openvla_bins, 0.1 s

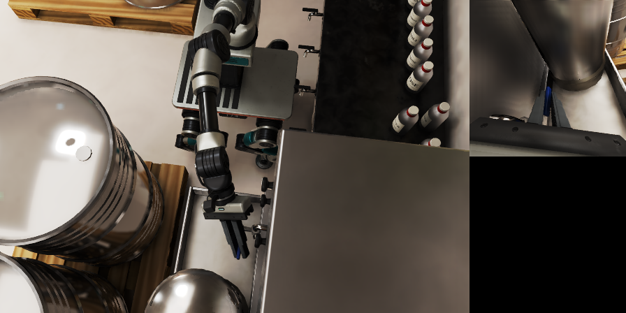R 17 262 1167, 27 90 33, -85 6 52, 16. Camera 2332, -4 -33 -94

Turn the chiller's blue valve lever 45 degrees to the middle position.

128 127 125 117 127 128 0
